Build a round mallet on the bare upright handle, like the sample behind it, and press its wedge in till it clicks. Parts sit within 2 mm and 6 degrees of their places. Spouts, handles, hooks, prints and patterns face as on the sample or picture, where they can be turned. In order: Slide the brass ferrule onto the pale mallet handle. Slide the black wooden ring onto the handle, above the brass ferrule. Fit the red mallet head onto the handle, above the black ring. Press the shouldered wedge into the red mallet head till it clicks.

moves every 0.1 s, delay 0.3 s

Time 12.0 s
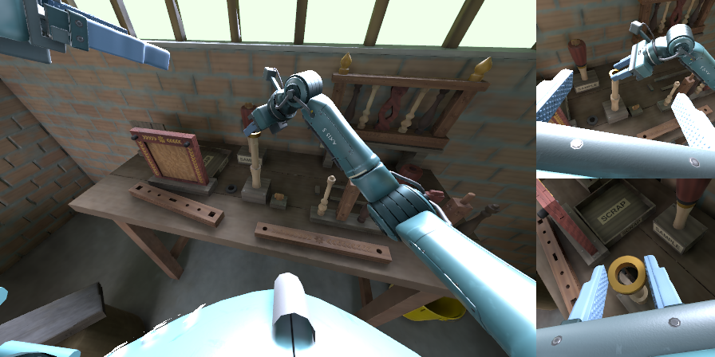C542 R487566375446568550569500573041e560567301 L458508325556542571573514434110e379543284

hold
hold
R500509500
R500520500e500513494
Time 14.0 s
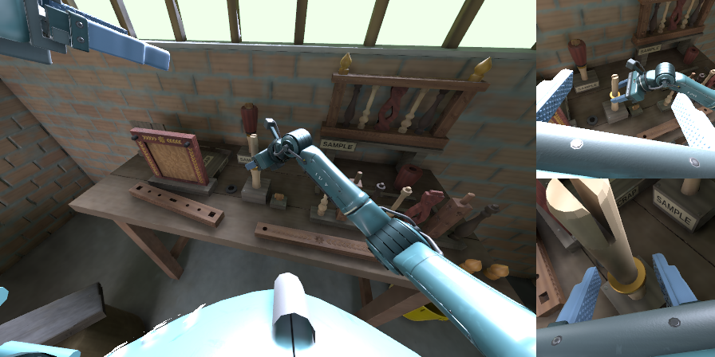C542 R487596375446567550569500573058e562583293 L458508325556542571573514434110e379543284

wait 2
R508497493 L500510507499499500500
R517494485 L500521515498497500460
R531492483500502500500e525511488 L501533524497495500460
R541490486499505500500 L501542529496494500461
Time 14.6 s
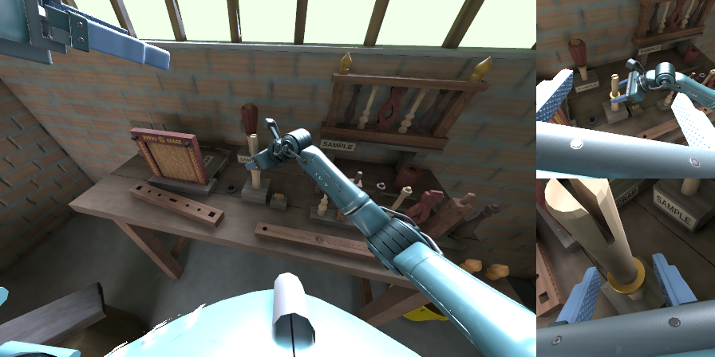C542 R487596375446567550569500573058e562583293 L458508325556542571573514434110e379543284

R550489496498509500500 L501548532496494500500
R553489505498512500500 L501549531496494500500
R555489510498514500500 L501549530496494499500
R556489511497514499539 L501549529496494499500
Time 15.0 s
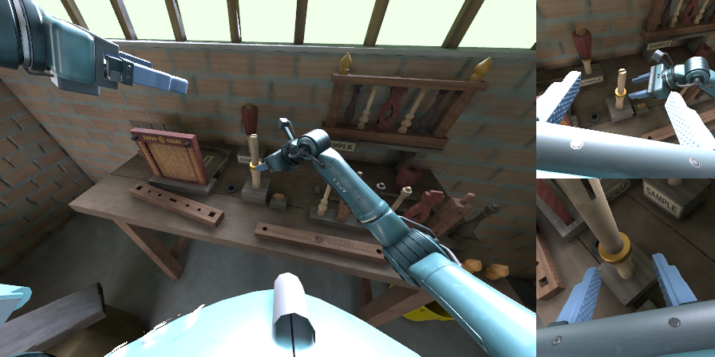C542 R499593369448568552571500570058e572586288 L458521334552545573577511438090e378550281

R556489511497514499500 L500550527496495500500
R555490510498514500500e518494496 L500552526496495500500
R555491509498514500500e517495495 L500552525497495500500
R556492508498514499500e518493495 L500552523497495500500
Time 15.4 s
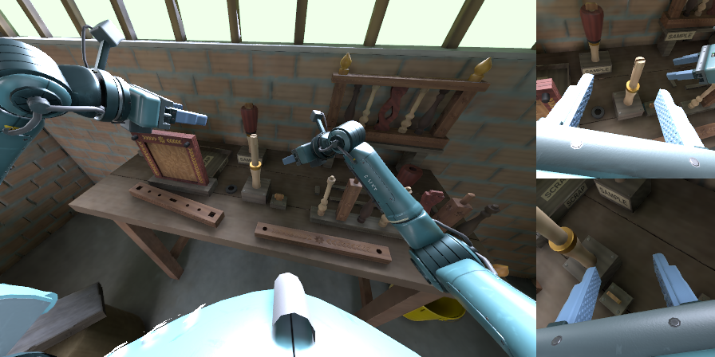C542 R522588372459570559583502556063e583585286 L458543347546549574582507444069e378559278

R556493508498514499500e518492495 L500553522497495500500
R556495506498514499500e517492494 L500554521497495500500
R557497505498514499500e517493493 L500554520497496500500
R557499504498515500500 L500553519497496500500
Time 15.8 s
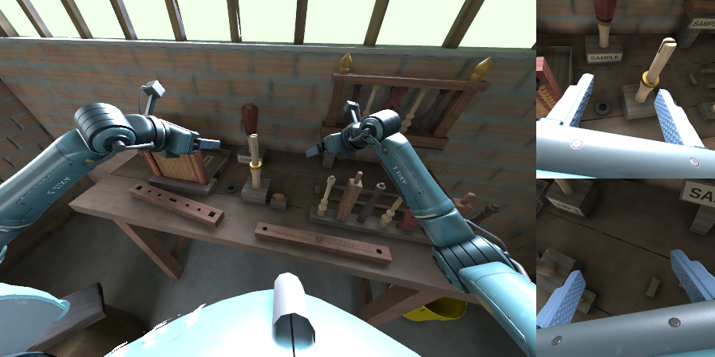C542 R546584376472572564593503537097e591582283 L459565357541553574586504450069e381568277

R557501502497515500500 L500554519497495500500
R557503500497515499500 L500553519497495500500
R557505499498515499500 L501549519497497500500
R557507498498515499500 L502544518498498500500
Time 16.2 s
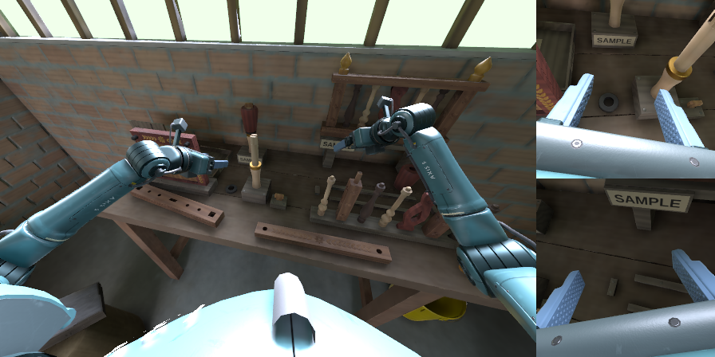C542 R570583378486574566599503516097e599579281 L459588366536556574589502455069e386578276

R557508497498515500500e510497492 L504540517499498500500
R556509496498515500500e508497493 L505535516
R556510495497515499500e508495494 L505526514
R556510495497515499500e508494496 L504518510
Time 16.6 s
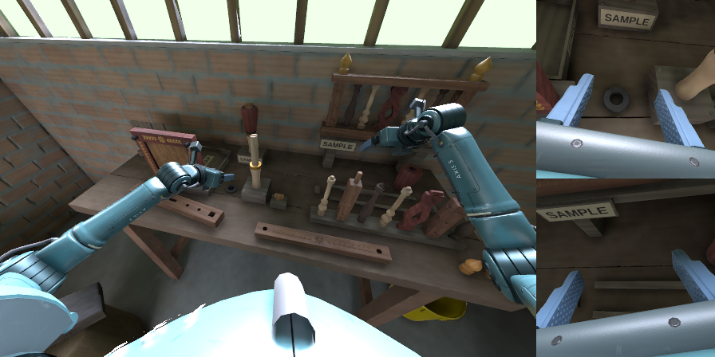C542 R598585378504577564600502491097e606576276 L460611375533559574592500460069e395588277

R553512498498514499500 L502509505
R548516501498512499500
R537520507499509500500
R525523512500506500500
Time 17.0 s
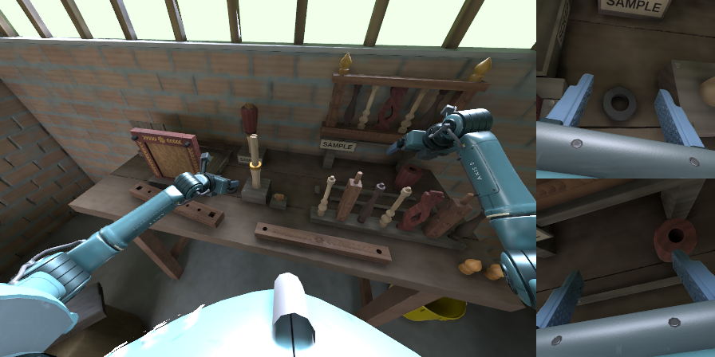C542 R622589376518579558595501470097e609573275 L462622380532559574592500460069e400591279

R514520513e496492510
R507515511e497492508
R503508506
hold
